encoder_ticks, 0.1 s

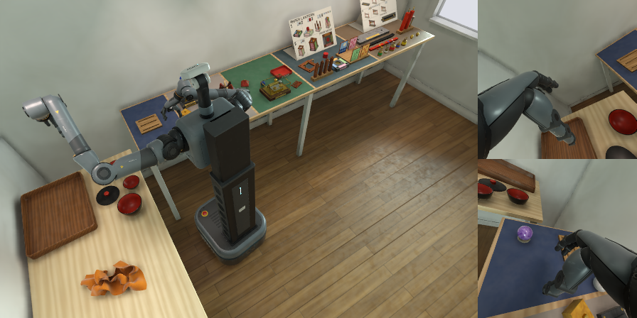R joints 40 42 -43 129 57 -76 27, 458 24 130, -13 11 -99, 62 79 0, 76, tips 16 0 123, 28 93 125, 6 93 125, -13 40 67. L joints -13 94 55 93 95 -95 3, 432 568 417, 0 0 -100, -100 0 0, 96, tips 17 13 122, 29 -106 123, 6 -107 125, -18 -107 121. Torso joints 596. Base. Camera -844 461 1300, 52 -36 -78, -62 -78 -5
2501,2522,1563,3517,2702,1188,2360,76,16,0,123,28,93,125,6,93,125,-13,40,67,1902,3112,2670,3102,3130,967,2081,96,17,13,122,29,-106,123,6,-107,125,-18,-107,121,596,0,0,2048

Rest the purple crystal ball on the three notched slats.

2571,2441,1484,3481,2648,1176,2375,76,16,0,123,28,93,125,6,94,125,-13,40,66,1902,3112,2670,3101,3131,967,2081,96,17,13,122,29,-106,124,6,-107,125,-18,-107,121,596,0,0,2048
